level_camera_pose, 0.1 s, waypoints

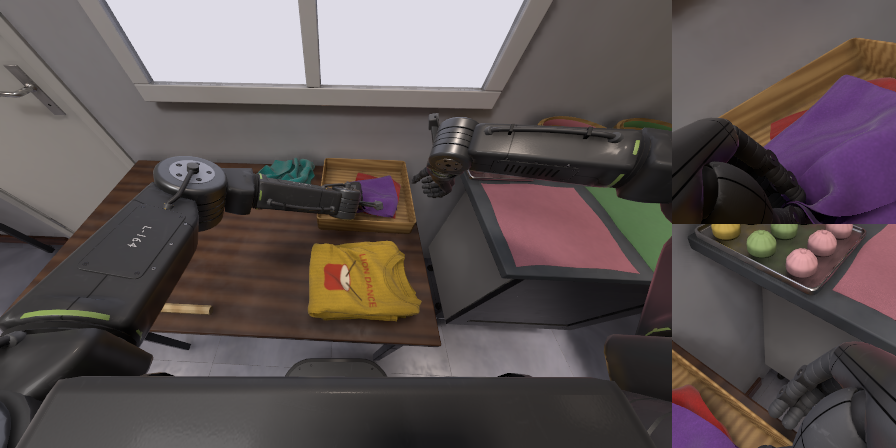R 217 402 424, -40 82 41, 92 37 16, 21, tips 12 23 105, 18 56 105, 4 56 105, -11 56 102, -23 58 92. L 72 535 470, 24 95 19, -1 20 -98, 1, tips 11 -33 104, 19 -46 106, 2 -48 106, -12 -50 103, -25 -49 93. Base. Head 0 54. Camera 1338, 0 81 59, 100 0 0
R554600356460582541592537516021t500500500i500500500m500500500r500500500l500500500 L518634368524595519499520402001t500500500i500500500m500500500r500500500l500500500 B500500500 E500500

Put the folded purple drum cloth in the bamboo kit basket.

R554601356460582541592537516021r501500500 L518634367524595519499520402031t502518500i499483499m501489498r501489499l501488499 E501500
